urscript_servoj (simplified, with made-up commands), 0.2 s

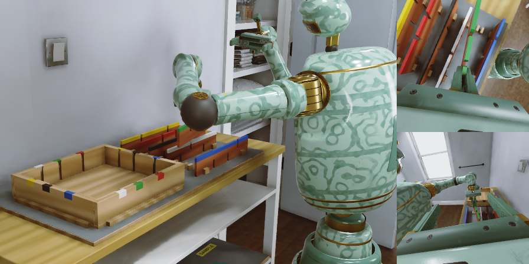R joints 65 23 -11 110 -92 96 -59, 431 -81 375, -17 98 -7, 98 17 10, 110. L joints 90 66 -67 121 -108 97 -53, 443 219 149, 8 -40 -91, -98 -20 0, 7. Torso joints 261. Base. Camera -426 1535 556, 53 -81 -27, -83 -55 3
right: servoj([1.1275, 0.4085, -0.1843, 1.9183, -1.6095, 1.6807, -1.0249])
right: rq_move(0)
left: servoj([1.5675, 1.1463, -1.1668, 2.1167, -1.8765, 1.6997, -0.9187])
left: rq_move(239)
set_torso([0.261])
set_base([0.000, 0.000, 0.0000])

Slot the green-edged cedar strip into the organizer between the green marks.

left: servoj([1.5349, 1.2866, -1.1399, 2.0855, -1.8797, 1.6663, -0.8595])
left: rq_move(255)
